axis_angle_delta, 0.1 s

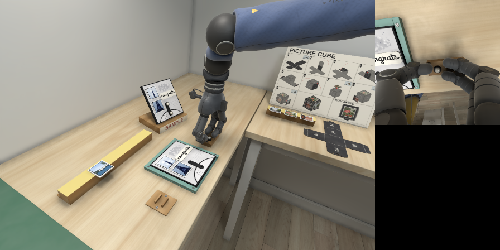R 525 -789 20, -1 0 -100, -46 -89 1, 19, tips 0 -21 158, 15 20 160, -15 20 160. Base. Camera 517 -213 415, 12 -84 -52, -98 -18 7

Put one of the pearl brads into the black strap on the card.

position: 0.1 0.0 -0.1; rotation: 0.11 -0.99 0.02 0.6; gripper: 1.9; thumb: 0.0 -0.1 0.1; index: 0.0 0.1 0.1; middle: 0.0 0.1 0.1
base: 0.0 0.0 0.0
